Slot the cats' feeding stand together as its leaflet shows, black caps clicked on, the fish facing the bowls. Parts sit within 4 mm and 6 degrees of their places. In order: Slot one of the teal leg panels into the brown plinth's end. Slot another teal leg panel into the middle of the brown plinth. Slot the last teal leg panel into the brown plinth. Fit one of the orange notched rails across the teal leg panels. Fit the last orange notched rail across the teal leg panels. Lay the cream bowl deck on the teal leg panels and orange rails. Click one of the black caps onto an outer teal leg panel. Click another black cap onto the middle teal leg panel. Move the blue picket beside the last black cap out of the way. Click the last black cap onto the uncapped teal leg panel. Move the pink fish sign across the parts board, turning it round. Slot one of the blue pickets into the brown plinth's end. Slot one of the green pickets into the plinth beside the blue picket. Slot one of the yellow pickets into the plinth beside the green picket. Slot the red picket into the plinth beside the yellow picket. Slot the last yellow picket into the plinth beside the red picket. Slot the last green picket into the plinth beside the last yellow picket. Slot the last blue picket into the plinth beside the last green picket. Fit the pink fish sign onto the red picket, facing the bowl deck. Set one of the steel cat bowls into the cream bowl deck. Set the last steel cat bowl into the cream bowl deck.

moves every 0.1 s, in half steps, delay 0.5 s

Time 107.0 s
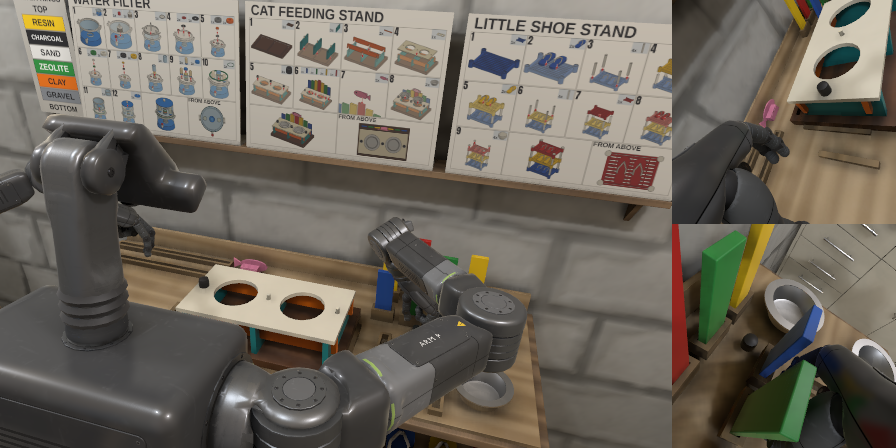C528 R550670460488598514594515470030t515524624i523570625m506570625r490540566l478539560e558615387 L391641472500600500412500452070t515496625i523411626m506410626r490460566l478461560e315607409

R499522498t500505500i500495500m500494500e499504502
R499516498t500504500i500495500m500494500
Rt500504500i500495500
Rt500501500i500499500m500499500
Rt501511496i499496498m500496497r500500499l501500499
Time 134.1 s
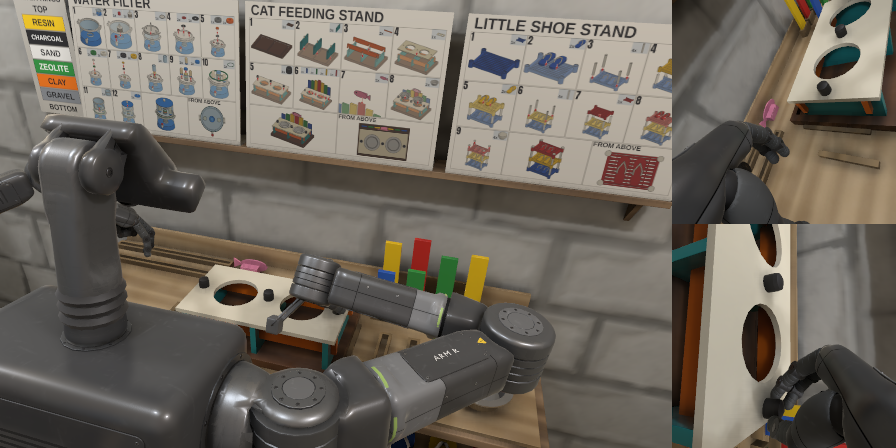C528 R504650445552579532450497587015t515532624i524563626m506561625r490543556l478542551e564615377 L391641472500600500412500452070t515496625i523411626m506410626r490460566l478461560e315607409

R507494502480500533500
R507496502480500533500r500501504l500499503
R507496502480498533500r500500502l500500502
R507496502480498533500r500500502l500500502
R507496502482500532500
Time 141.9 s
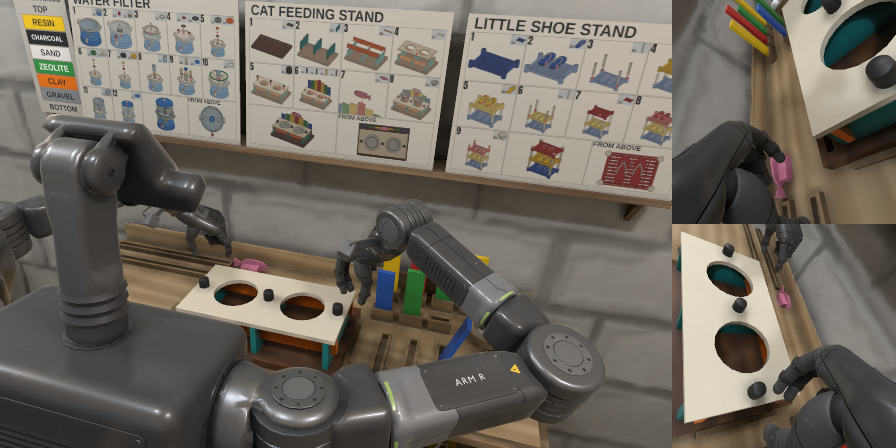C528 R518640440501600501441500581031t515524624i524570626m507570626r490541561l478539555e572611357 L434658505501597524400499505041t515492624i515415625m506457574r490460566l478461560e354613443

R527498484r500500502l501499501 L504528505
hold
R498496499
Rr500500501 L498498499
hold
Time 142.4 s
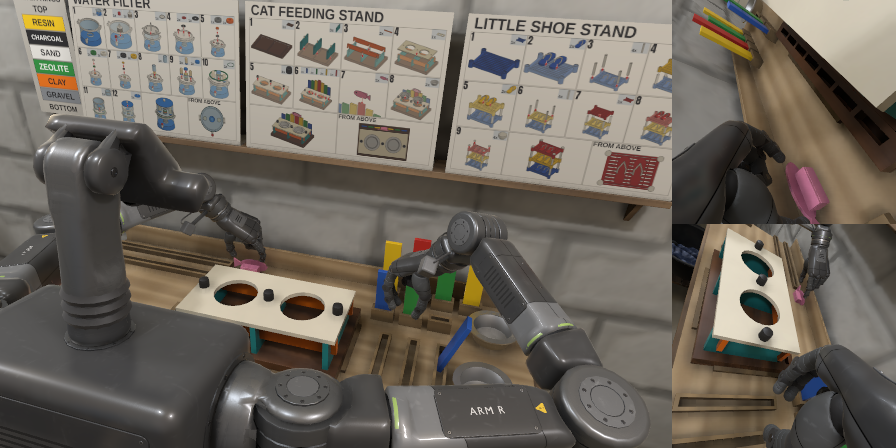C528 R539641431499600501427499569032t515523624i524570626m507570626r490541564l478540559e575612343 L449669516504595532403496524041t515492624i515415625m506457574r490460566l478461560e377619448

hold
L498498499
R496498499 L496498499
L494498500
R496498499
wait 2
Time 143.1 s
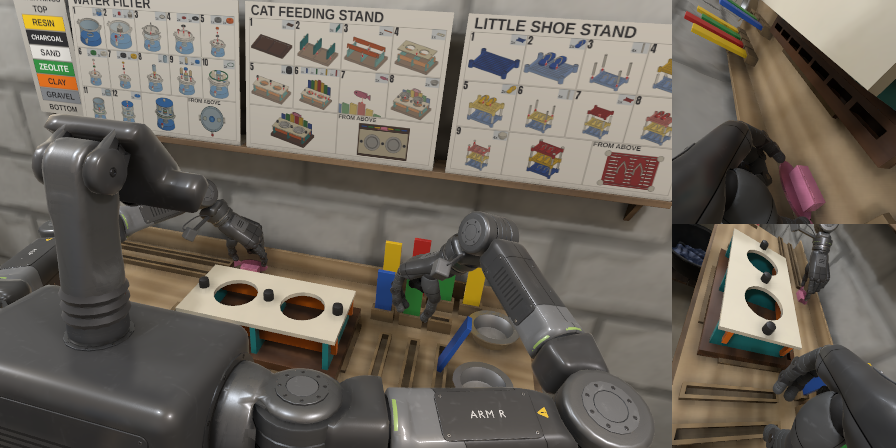C528 R540640430500600500427500568032t515523624i524570626m507570626r490540566l479539560e575612343 L449670516504594532403496524041t515492624i515415625m506457574r490460566l478461560e378620448

hold
L499510498t500496500i500505500e502500501
L499522498
L499528498i500505500
L499524498502498499500t500496500i500505500
L499516496i500505500
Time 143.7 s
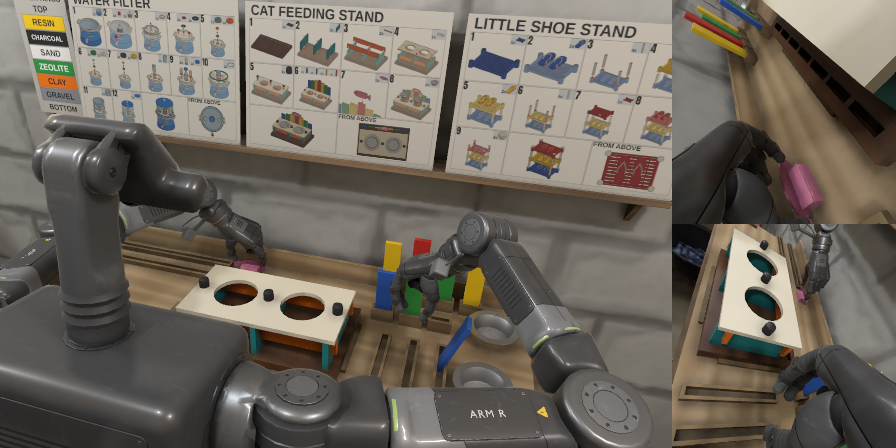C528 R540641430500600500427500568032t515523624i524570626m507570626r490540566l479539560e575612343 L449670516504594532403496524041t515492624i515415625m506457574r490460566l478461560e378620448

Lt500497500i500505500
Lt500496500i500505500
Lt500496500i500505500
Lt501500500i500501500
Lt500495499i500505499m500500499r500500499l500500499
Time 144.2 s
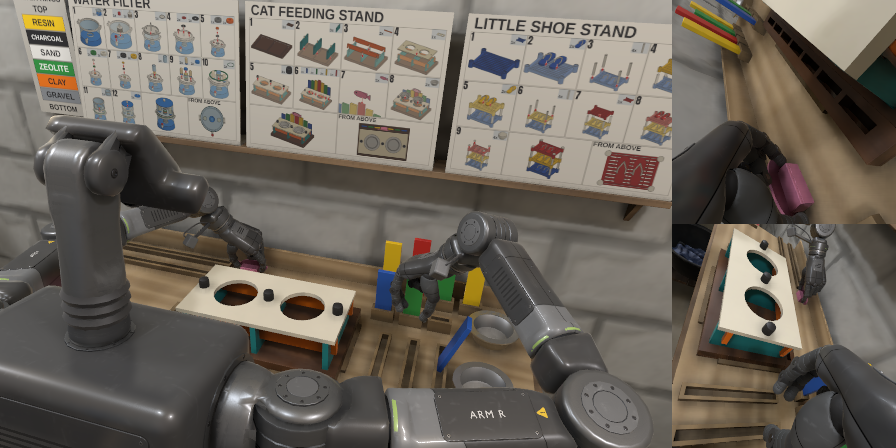C528 R540641430500600500427500568032t515523624i524570626m507570626r490540566l479539560e575612343 L449676516504594533403496524033t515487624i515422625m506457574r490460566l478461560e378623448

Lt501489498i501511498m500500497r500500497l501500497
Lt501485498i502514497
Lm500500497r500500497l501499497
L498484499t500485498i501515497m500500497r500500497l501499497
L496458499500498500500m500500497
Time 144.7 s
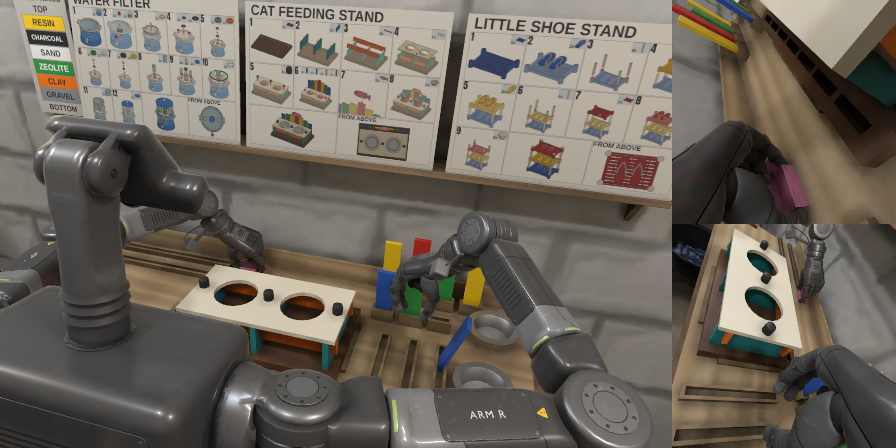C528 R540641430500600500427500568032t515523624i524570626m507570626r490540566l479539560e575612343 L449677516504594533403496523029t515485624i515425625m506457574r490460566l478461560e377623448

L488448495500490500500t501485498m500500497r500500497l500500498
L480464487500476500500m500500497r500500497l500500498
L472484483500466500500
L470494481500462500500m500500497r500499497l500499498e445476490
L470498481500462500500
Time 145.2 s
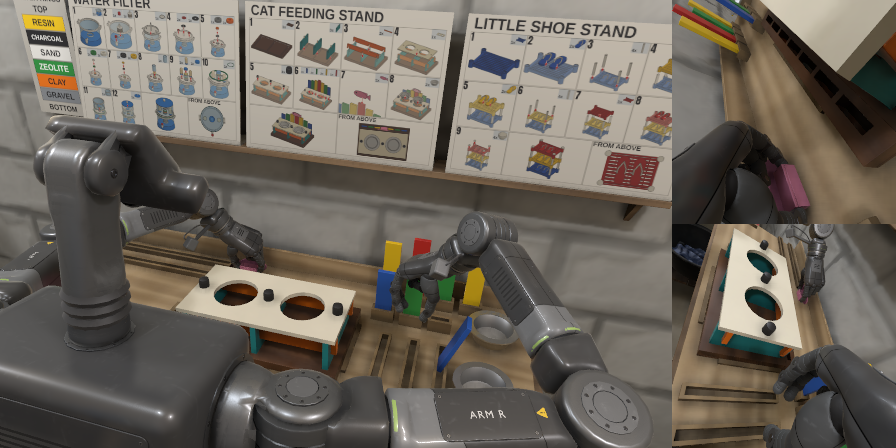C528 R540641430500600500427500568032t515523624i524570626m507570626r490540566l479539560e575612343 L449673516504594533403496523027t515483624i515427625m506457569r490460561l479460555e377621448

L470498481500462500500
L470500481499462498500m500499498r499499499l500499499
L472500483499460498500
L472500483498460501500
L472498483500462500500t500486498m500499499r500499499
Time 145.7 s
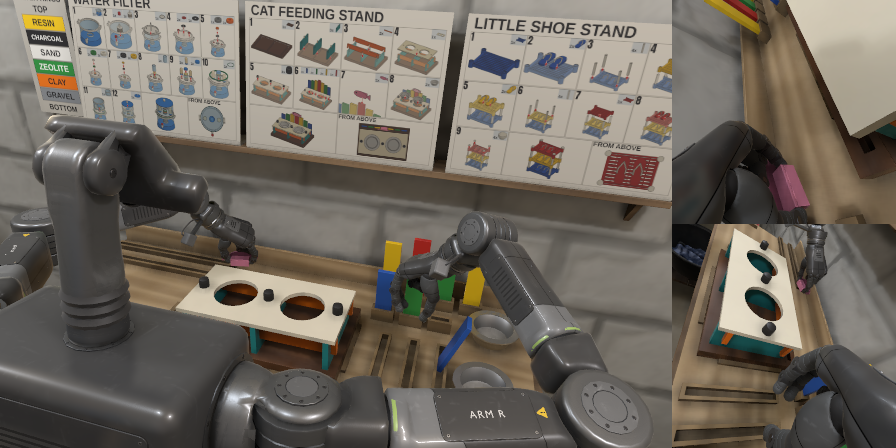C528 R540640430500600500427500568032t515523624i524570626m507570626r490540566l479539560e575612343 L442668513494594533400495495027t515483624i515426625m506457565r490459557l479460552e364615446

L470500481500462500500e479484493
L470500481500462500500e484486494
L470500483500460500500e488492495
L471498485500462500500e488496495
L470500483500462500500e491498496
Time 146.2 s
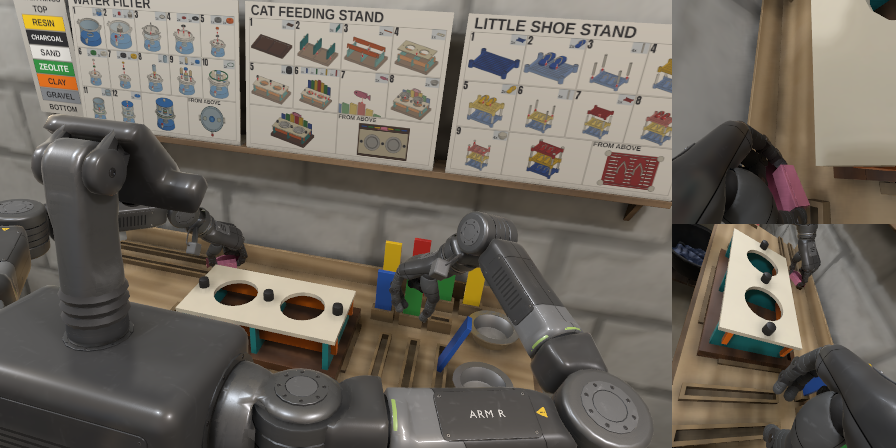C528 R540641430500600500427500568032t515523624i524570626m507570626r490540566l479539560e575612343 L435669508484594529408496462027t515483624i515426625m506455563r490458556l478459551e356611444

L470500483500460500500
L470500483500460500500
L470500483500462500500
L470500483500462500500
L470500483500462500500
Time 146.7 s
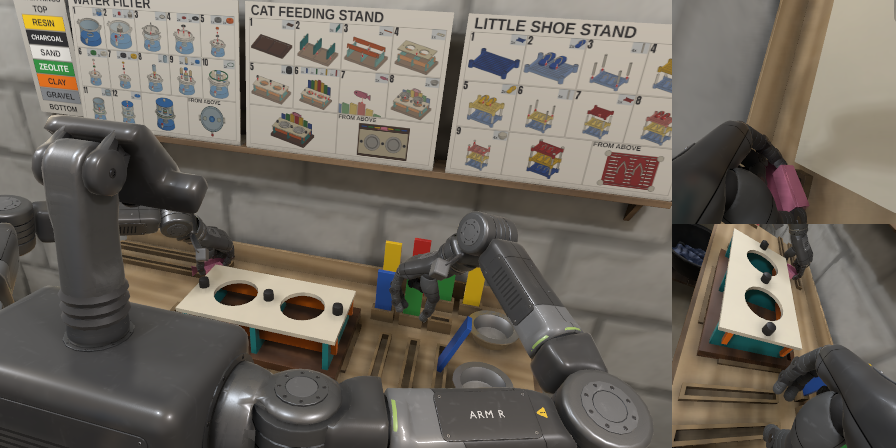C528 R540641430500600500427500568032t515523624i524570626m507570626r490540566l479539560e575612343 L427670504475594522426496433028t514483624i515427625m506455563r490458556l478459551e352609442

L470500483498462501500
L469500484498462501500e502496501
L469500484500462500500e507494502
L469500484501462502500
L470500483501462502500
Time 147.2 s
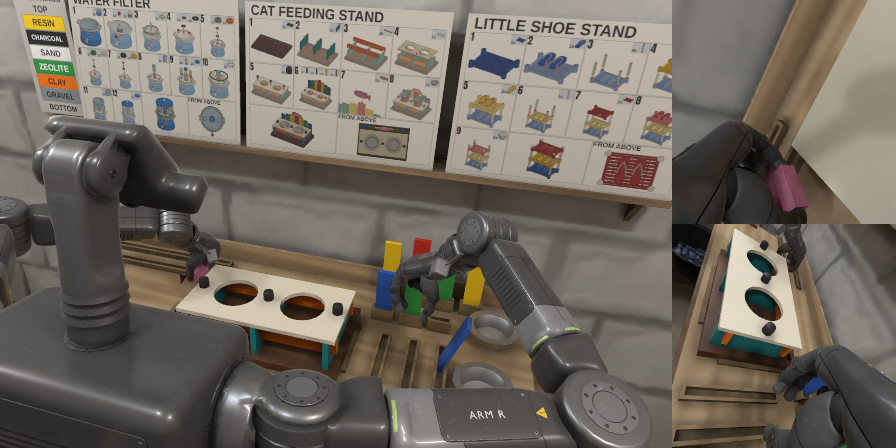C528 R540641430500600500427500568032t515523624i524570626m507570626r490540566l479539560e575612343 L420670500469594513453497412028t514483624i515427625m506455563r490458556l478459551e350610442

L470502483500462500500
L471500485500462500500
L469500486498462501500
L473504487498466501500
L478510487500474500500
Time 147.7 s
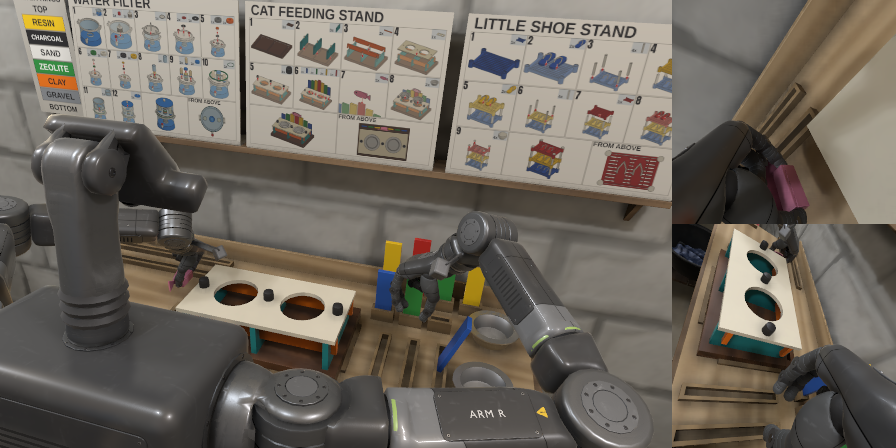C528 R540641430500600500427500568032t515523624i524570626m507570626r490540566l479539560e575612343 L412671495467594501485496401028t514483624i515427625m506455563r490458556l478459551e351609442

L485512492501484502500
hold
L498500499
hold
hold
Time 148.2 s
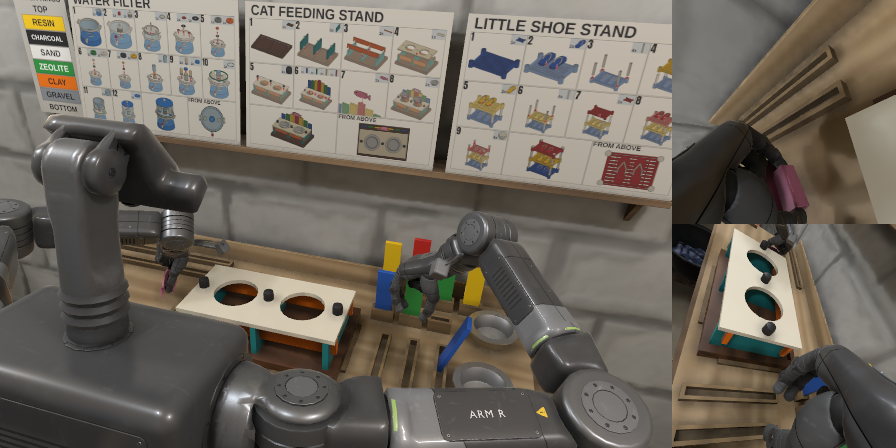C528 R540641430500600500427500568032t515523624i524570626m507570626r490540566l479539560e575612343 L405672491468594491516496401028t514483624i515427625m506455563r490458556l478459551e351611442

L501508498502504501500
L505516496505506503500
L503518497
L499510498e505500503
L498506501
L498502501
hold
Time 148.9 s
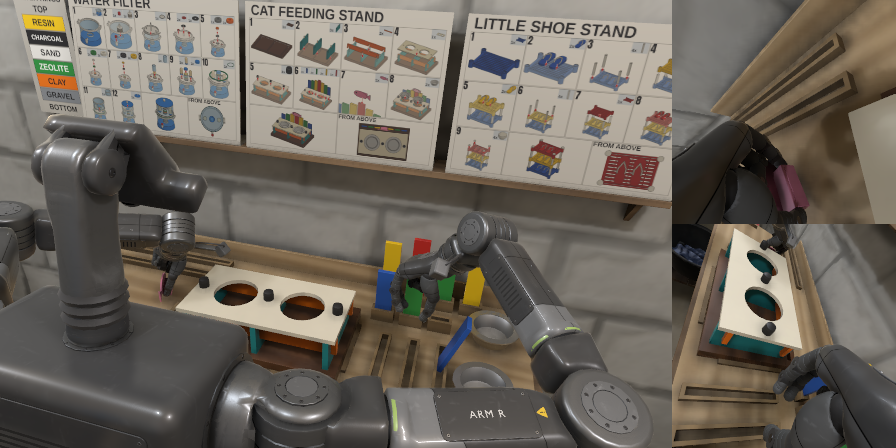C528 R540640430500600500427500568032t515523624i524570626m507570626r490540566l479539560e575612343 L405674491467594492517497402028t514483624i515427625m506455563r490458556l478459551e352613442

L498500499
hold
hold
R495498512502508499500t500501500i500499500m499499500 L498498499t500493499i501508499
R492496525504518499500t500507499i499495499m499495499r500500499l500500499 Lt501500500i500501500
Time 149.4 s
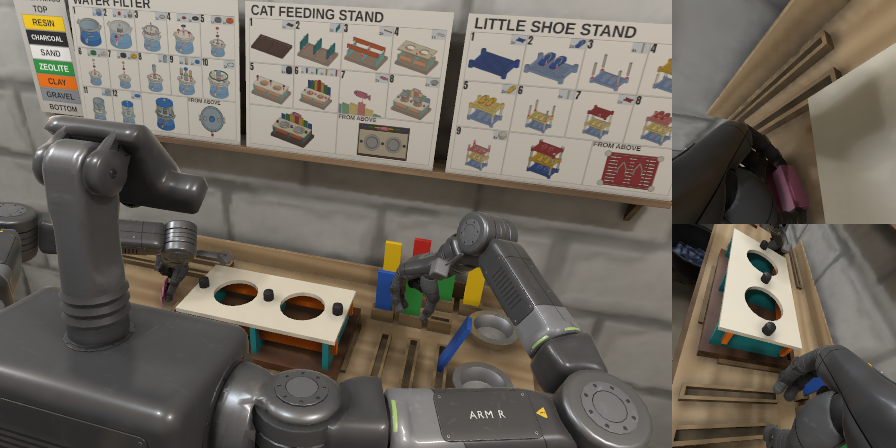C528 R540640430500600500427500568032t515523624i524570626m507570626r490540566l479539560e575612343 L405677491466594493516498401028t514483624i515427625m506455563r490458556l478459551e353613442

R490496538506528498500t500502500i500497500m500497500r500499500l500500499e499494513 L498496499t500501500i500499500
R489498544508534498500t500504499i500497499m500497499r500500499 L498490499t500502500i500498500
R489498549510538497500t501512497i499493499m500494498r500500498l500500498 L498474499t500502500i500498500
R489498549510538497500t500501500i500499500m500499500r500501500l500500501 L497456497500502500500t500503500i500498500
R489496549510538497500t500506499i500497499m500496499r500500499l500500499 L496442493499510498500t500507500i500491500m500501504r500500503l500501502
R489496549510538497500t499493502i501504501m500503501r500500502l500500501 L492436488498518494500t501506500m500502507r500501504l500502505
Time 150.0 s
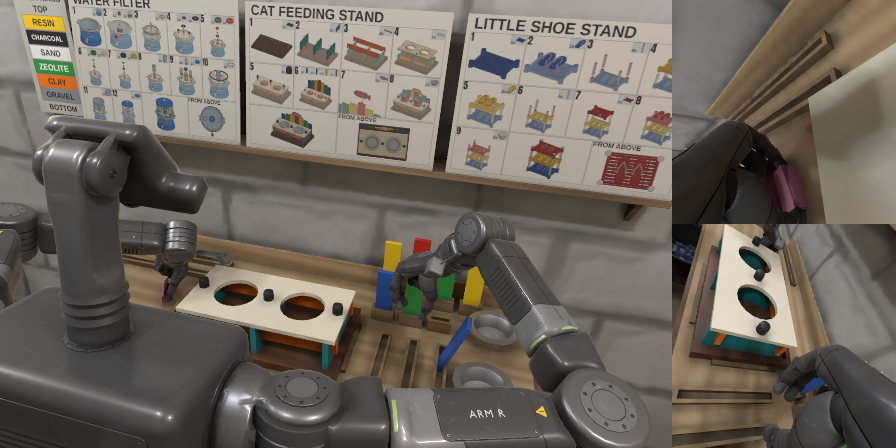C528 R539640434500600502433499574026t515526624i523567625m506568625r490540566l479539559e574612345 L405677491466594493516498401029t514485624i514426625m506455563r490458556l478459551e353613442

R487496551510538497500 L487446483498528492500t501504500m500501508r500503504l500501504
R485496552508538498500 L482462478495534491500m500500507r500501505
R487498551508538498500 L482470478495536489500m500500505l501500502e437486461
R489498551510538497500 L482472478495538489500r500500504e441486458
R489498549510538497500 L482470478495538489500r500500502l500500502
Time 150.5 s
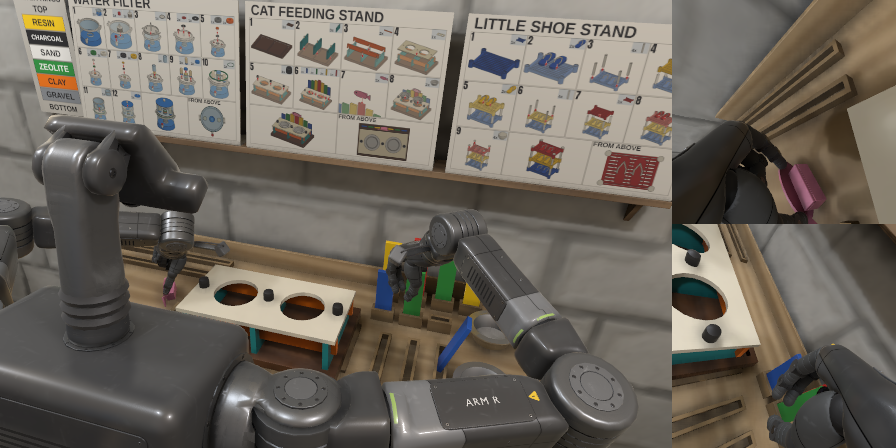C528 R537641447504600508461494592016t515533623i523563624m506564624r490540565l478539559e574612352 L405668490467594494512498401037t514490624i514419625m506456564r490458557l478459552e348608440

R489498549510538499500 L482470478495536489500r500500502l500500502
R489504551508538500500 L482472478495536489500r500500502
R489510549508536498500e473504559 L483472478495538489500
R491524536508528498500e479506543 L483470478495538489500
R495534520506516498500 L482470478495536489500l501501501
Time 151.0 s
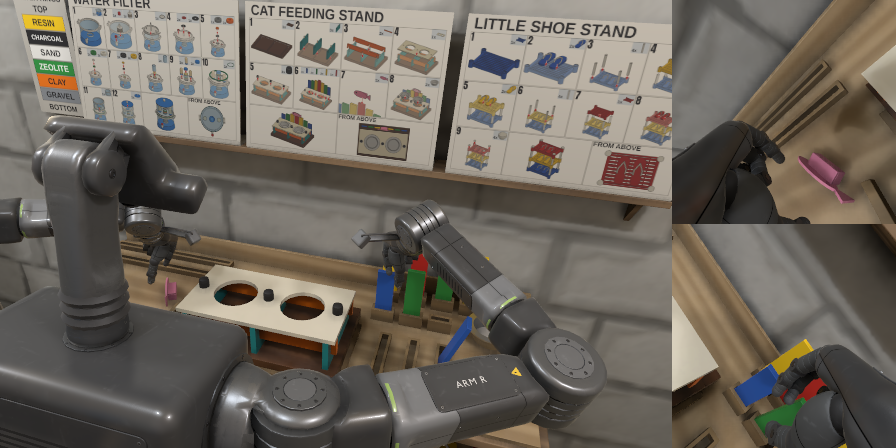C528 R535640461509599513493487599024t515527624i524566626m506566625r490540566l478539559e570612365 L401659486474597500481495402041t515492624i514415625m506457574r490460564l479460557e333605431

R500526506502508499500 L483472478495536489500
L484470480495536489500
L484470480495538489500
L483470478495538489500
L483472478495536489500
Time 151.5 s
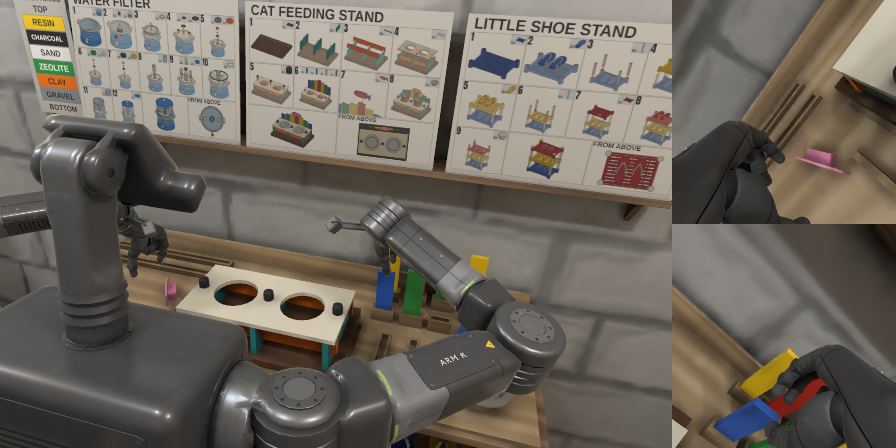C528 R532644473514598516522481596024t515527624i524566626m506566625r490540566l478539559e565614377 L397652480484599503449494414041t515492624i514415625m506457574r490460566l478460559e322605419

L484474480495534489500
L487478483495530491500
L490482488498524494500
L494488493499512496500
L499494496499504498500
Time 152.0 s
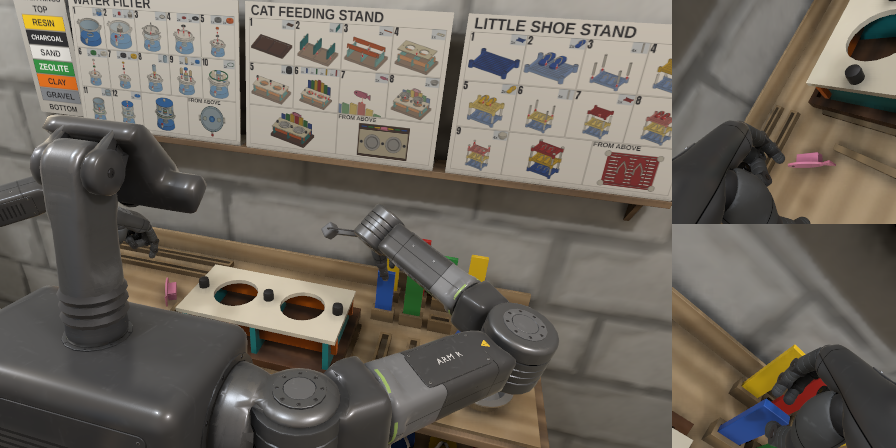C528 R532646473515598516524480595024t515527624i524566626m506566625r490540566l478539559e565615377 L393645475494600502424497436041t515492624i514415625m506457574r490460566l479461560e316606411

hold
hold
hold
hold
R503498497 L501498498
